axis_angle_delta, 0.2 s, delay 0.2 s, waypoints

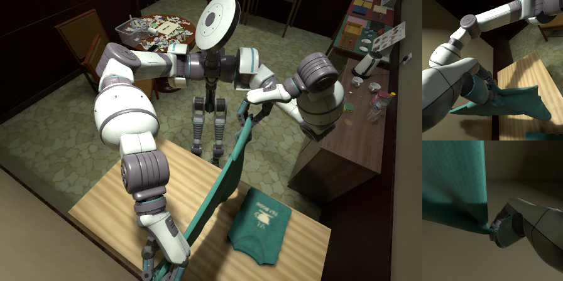R 1029 -121 1475, 72 -40 -57, 44 90 -7, 0, tips 19 53 150, 27 70 154, 6 67 153. L 560 140 1479, 27 -14 -95, 19 98 -9, 0, tips 21 -55 151, 35 -69 154, 6 -70 154. Base. Camera 1006 -14 2012, -56 2 -83, -3 100 5

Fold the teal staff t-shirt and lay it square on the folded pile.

right position: -0.6 -0.5 -2.7; rotation: 0.54 -0.33 0.77 0.1; thumb: 0.7 2.8 -1.3; index: 0.2 -2.5 -1.1; middle: 0.1 -0.9 -0.5
left position: -0.6 -0.5 -2.6; rotation: -0.59 -0.15 0.79 0.1; thumb: 0.5 -3.1 -1.6; index: -0.6 2.3 -1.1; middle: 0.1 1.2 -0.6
base: 0.0 0.0 0.0
